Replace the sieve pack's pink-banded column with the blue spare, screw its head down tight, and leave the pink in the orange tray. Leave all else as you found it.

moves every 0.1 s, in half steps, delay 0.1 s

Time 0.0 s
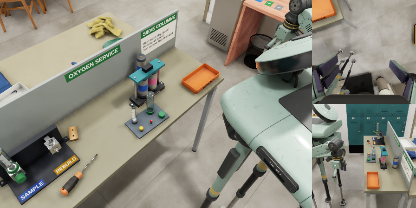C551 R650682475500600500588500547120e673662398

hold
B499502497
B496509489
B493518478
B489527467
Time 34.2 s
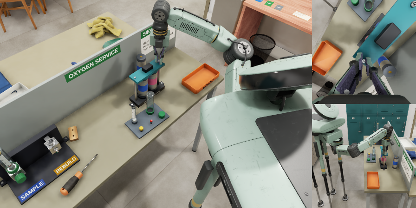C551 R513692475500600500400500491008e594663451

R500498500500386500500e500500500
R500498500500410500500
R500498500500442500511
R499498501500468500500
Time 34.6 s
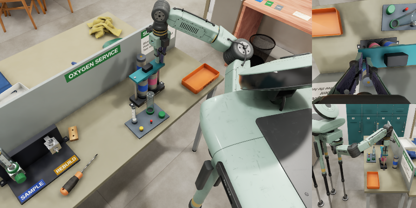C551 R513692474500600500430500429008e594664452

hold
hold
R501500499500508500500e504492496
R501500499500546500500e508484491
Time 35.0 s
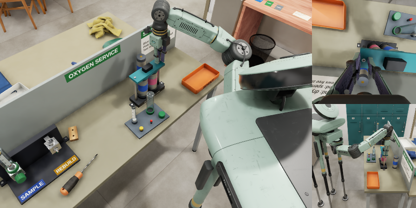C551 R513692475500600500436500423019e593664452

R500500500500590500500
R499498501501614501500e507472487
R500500503500618500500e510466484
R501498501500620500500
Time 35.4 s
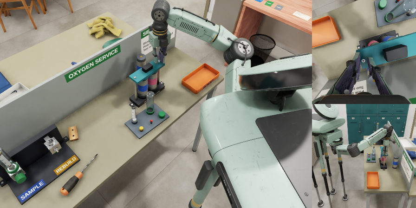C551 R513692475500600500403500474019e595659449

R500500500500618500500e505468483
R500500500500618500500
R500500503501616501500e504488493
R500500503501618501500
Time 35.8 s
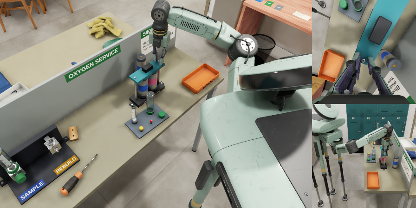C551 R513692475500600500416500554019e595654447

R501500501500618500500e501502501
R501498499500618500500
R500500500500616500500e500506503
R500500500500620500500
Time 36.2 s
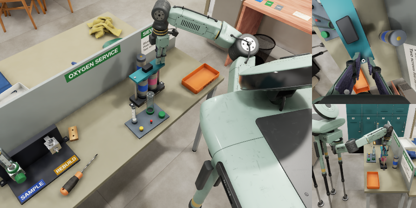C551 R513692475500600500483500599019e596654447

R500500500500618500500e500502500
R503500500500620500500
R501500499500620500500e501504501
R501500499500618500500
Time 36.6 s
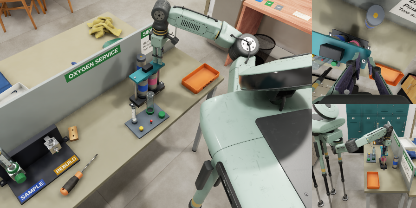C551 R513692475500600500561500579019e596653446

R499500499499618501500e501508504
R500500500500618500500e501504501
R501500499500618500500e500506503
R500500500500618500500e500498500
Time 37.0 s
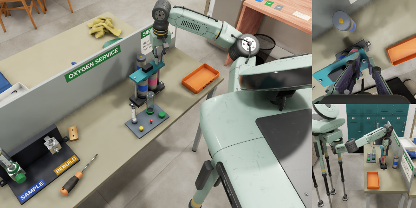C551 R513692475500600500600500507019e596654447

R500500500500618500500
R500502500500618500500e501498499
R500502497500618500500e500502500
R499502499500620500500e500508503
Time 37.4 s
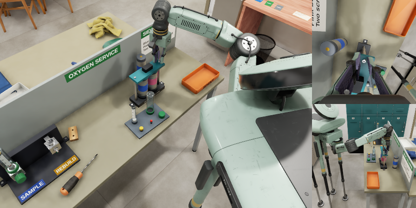C551 R513692475500600500573500432019e596653447

R499500499500616500500
R499500499500590500500
R500500500500560500500
R500500500500530500500
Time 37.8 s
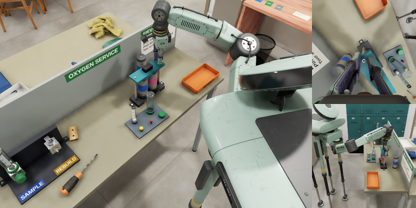C551 R513692474500600500511500401019e596652446

hold
R500500500
R500500500500500500488
hold
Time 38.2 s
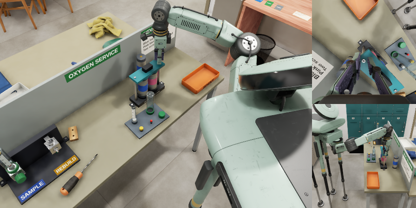C551 R513692474500600500502500400019e596651445

hold
hold
hold
hold
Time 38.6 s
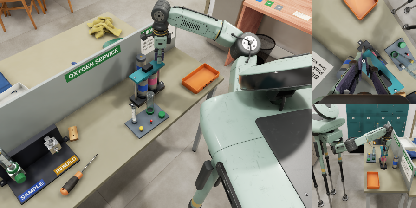C551 R513692474500600500502500400009e596651445

hold
hold
R499500501500456500500
R500500503500412500500e500526514
R500500503500390500500
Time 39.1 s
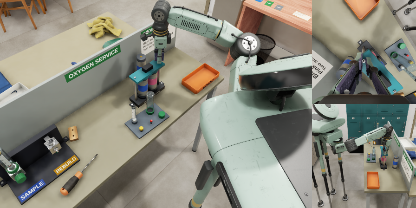C551 R513692474500600500521500402008e596654447

R500500503501388501500e499530516
R500500503499388501500
R500500503500386500500e495530514
R500500503500388500500
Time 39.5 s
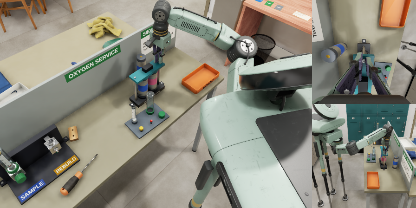C551 R513692474500600499584499446008e595660450

R500500503501386501500e494526511
R500500503500386500500e499504501
R500500503500388500500e501496499
R499500501500386500500e500500500
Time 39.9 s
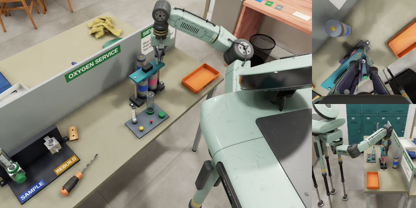C551 R513692475500600500598500522008e594663451

R499500501500388500500e503496497
R499500501500388500500
R499500501500390500500e501498499
R499500501500388500500e500492497
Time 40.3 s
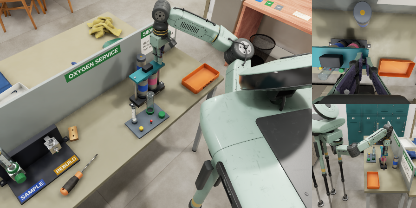C551 R513692475500600500552500585008e594663451

R499500501501390501500
R499500501500386500500e501498499
R499500501500386500500e499496499
R499500501500386500500e501498499
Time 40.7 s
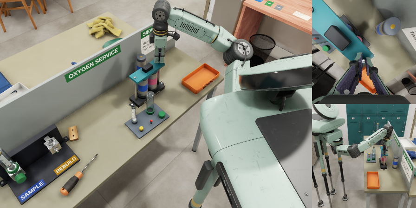C551 R513692475500600500477500597008e594662451

R497500500500388500500e501498499
R500498500500388500500e499502501
R500498500500388500500e501498499
R500500500500388500500e501496499
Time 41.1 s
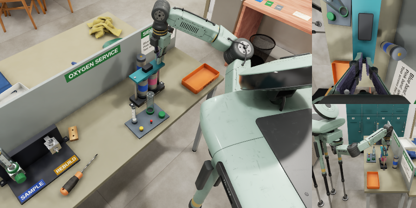C551 R513692475500600500414500552008e594663451

R500498500500388500500e499502501
R500498500500388500500e501496499
R500498500500394500500e503496497
R500498500501430501500
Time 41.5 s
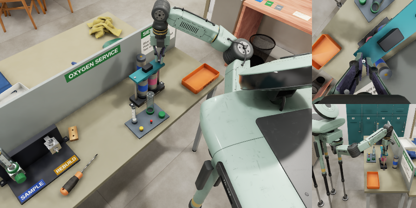C551 R513692475500600500403500476008e594662451

R500500500500472500500
hold
R500500500500500500500
hold
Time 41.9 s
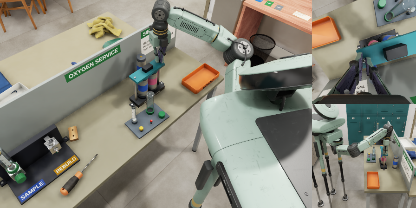C551 R513691475500600500410500456008e594663451

R500502500
R500504500500500500516
R500504500
hold
hold
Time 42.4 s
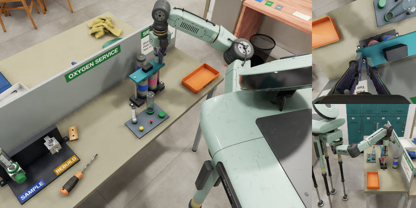C551 R513692475500600500410500456015e594663451

hold
hold
R500496500500504500500
R500478500500518500500
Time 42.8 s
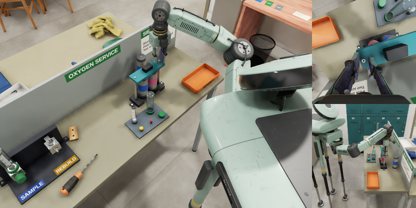C551 R513692475500600500410500457024e594663451

R499460499500538500495
R494456494500570500500e490454482
R489468489500596500500e493452479
R481484482500610500500e493456479
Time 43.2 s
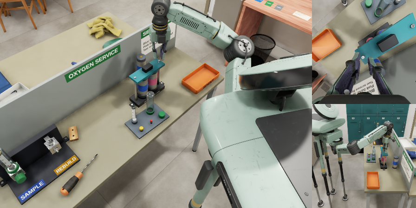C551 R512684474500600500400500499019e592655448

R476494476500616500500e490462482
R474500472500614500500e484484493
R473500471500616500500
R473500471500618500500e482500502
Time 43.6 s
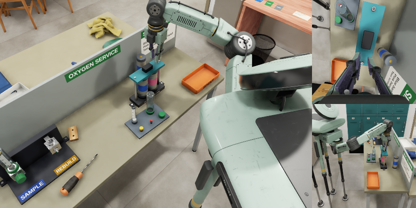C551 R507684468500600500431500572019e589651446

R471498472500616500500e480496500
R471500472500614500500e479504505
R471502472500616500500e477504503
R473500471500614500500e480500500
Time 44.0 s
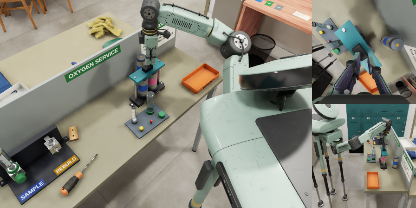C551 R501684463500600500504500600019e585650446

R473500471500618500500e477502503
R473500471500616500500e479500502
R471502472499616501500e477504503
R473500473500614500500e476504502
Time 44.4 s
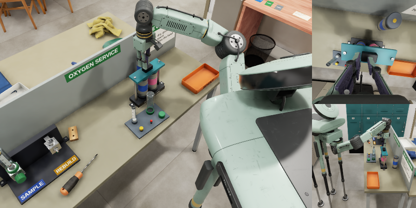C551 R495684457500600500576500565019e580650447

R473498473500616500500e476500499
R473500471500616500500e475502500
R473500471500616500500e477494495
R474502472500614500500e477500497
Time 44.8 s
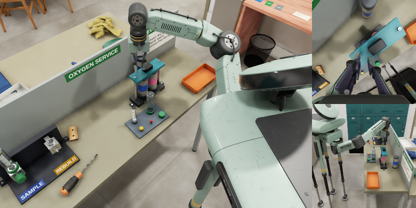C551 R489684451500600500599500489019e575650446

R474502475501614501500e480498497
R481510482501608501500e485510504
R490518490500600500500
R497522497499582501500
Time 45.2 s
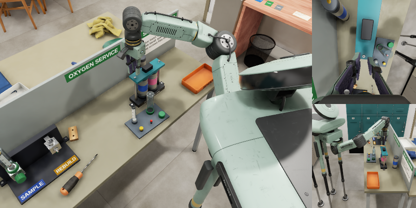C551 R486686447500600500565500424019e572651446

R500518500499560501500
R501510499500534500500
R500504500500512500500
hold
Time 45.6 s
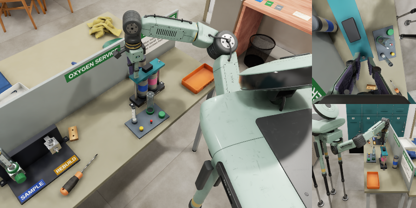C551 R486688447500600500541500409019e573650446

hold
R500508500500502500500
R500516500500506500500
R501522501500510500500
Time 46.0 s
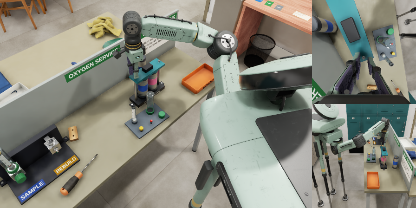C551 R486690447500600500539500408019e573650446

R501520501500510500500
R500514500
hold
hold
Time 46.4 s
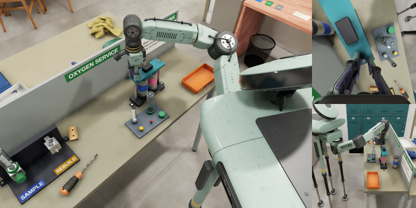C551 R486692447500600500535500406019e574651447

R500502500500500500491
R500502500500500500491
R500502500500500500491
R499502501500500500486
hold
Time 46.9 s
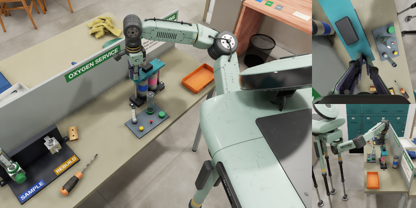C551 R486692447500600500535500406009e574651447

hold
hold
hold
hold
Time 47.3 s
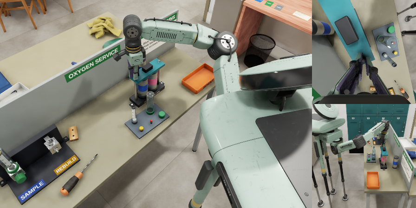C551 R486692447500600500535500406007e574651447

hold
R501500501500454500500e497512506
R501500501500406500500
R501500501500380500500e490536519
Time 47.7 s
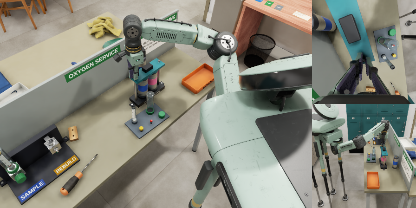C551 R486692447500600500562500421007e573654448

R501500501500382500500
R500500503500382500500
R500500503500384500500e487534513
R500500503500384500500
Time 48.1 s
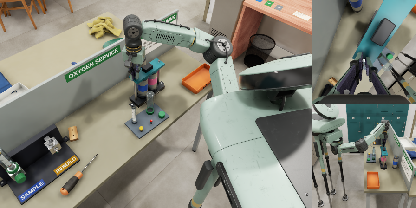C551 R486692447500600500600500493007e571661451

R500500503500382500500e499506501
R500500503500384500500e499496499
R499500501500380500500e500492497
R499500501500382500500e497498500
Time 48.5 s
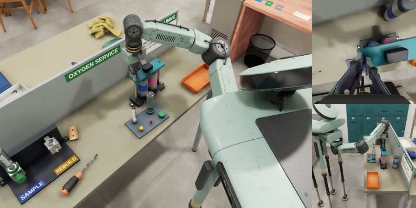C551 R486692447499600500573500568007e571663452

R499500501500380500500e497502500
R499500501501384499500e499496499
R499500501501382499500e496506501
R499500499500380500500e497500500
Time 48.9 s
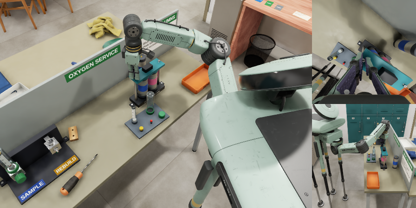C551 R486692447500600500498500600007e570663452

R499500499500382500500e499500499
R499500499501382501500e500500500
R500500500501380501500e501496499
R500500500500384500500e499502501
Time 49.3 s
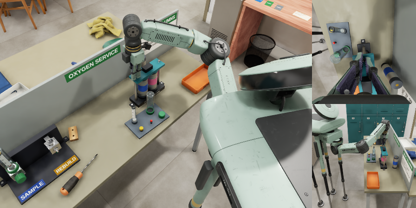C551 R485692447499600500425500566006e570663452

R500500500501382499500e501496499
R501500499500380500500e500500500
R501500499501384501500e504496499
R501500499501380501500e500498500
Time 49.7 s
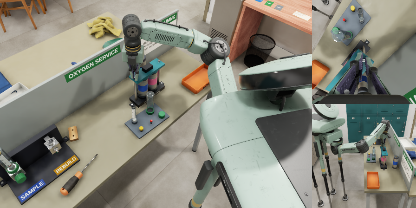C551 R485692447500600500401500489006e570663452

R501500499500382500500e500500500
R501500499500382500500e501496499
R503500500500388500500e499504501
R503500500500410500500
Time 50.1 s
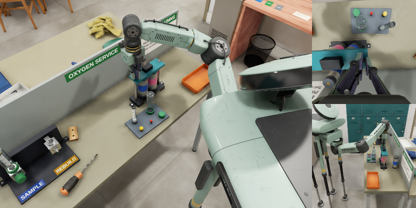C551 R485692447500600500440500420006e570662452

R501500501500440500513
R501500501500468500500
hold
hold
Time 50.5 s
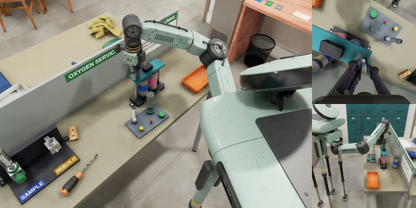C551 R485692447500600500465500406019e569665453

R500500500500508500500
R499498499500546500500e508482494
R500498500500588500500
R500498500500612500500e513466487
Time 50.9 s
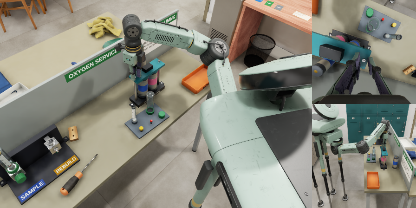C551 R485692447500600500439500421020e570662452

R499498501500620500500
R499500501500620500500e513462484
R499500501500618500500
R501500501500618500500
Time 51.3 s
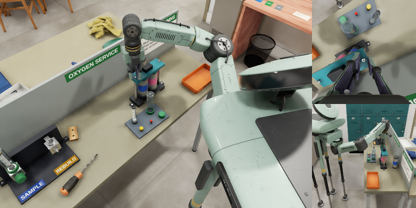C551 R485692447500600500400500493020e572655449

R500500500500616500500e506490494
R501500501500618500500e503500500
R500500500500618500500e501502501
R501500501500620500500e501502501
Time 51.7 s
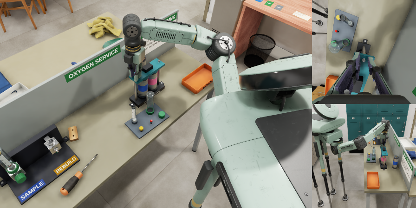C551 R485692447500600500427500569020e573654448

R501500501500616500500e503500500
R501500501500618500500e501504501
R500500500500620500500
R501500499500620500500e503492497
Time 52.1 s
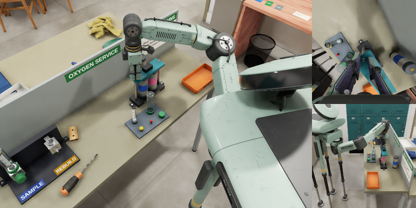C551 R485692447500600500501500600020e573654448

R501498499500618500500e503498500
R501500499500616500500e499510504
R500502500500616500500e499506501
R500500500500616500500e501502501
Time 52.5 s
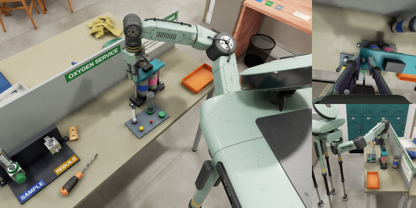C551 R486692447500600500575500567020e573654448

R500498500500620500500e503498500
R501500499500618500500e501502501
R500502500500618500500e501500499
R499502499500620500500e503502500
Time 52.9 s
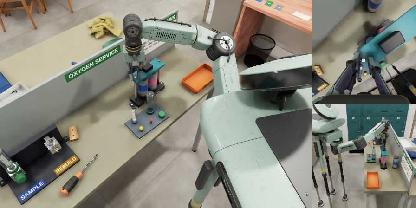C551 R486692447500600500599500490020e573654448

R499502499499620501500e501498499
R499502499500616500500
R500502500500612500500
R500502500500590500500
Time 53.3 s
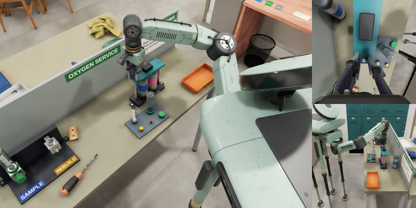C551 R486692447500600500560500420020e573651447

R500502500500562500500e503504503
R500502500500530500500
hold
R500502500500502500500
